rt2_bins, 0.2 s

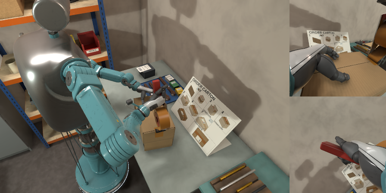R 367 -299 1205, 70 70 16, 68 -71 18, 0, tips 65 96 79, 21 41 77, 5 41 68. L 381 -215 988, -23 -74 -63, -92 38 -11, 71, tips 20 -6 125, 21 -91 126, 6 -92 125. Base. Camera -73 -821 1795, 40 60 -70, 82 -57 -2

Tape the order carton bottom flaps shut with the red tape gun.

0 137 148 123 114 133 127 255 128 128 128 128 128 128 128 128 128 128 128 128 128 128 128 63 128 128 128 128 128 128 128 128 128 128 128 128
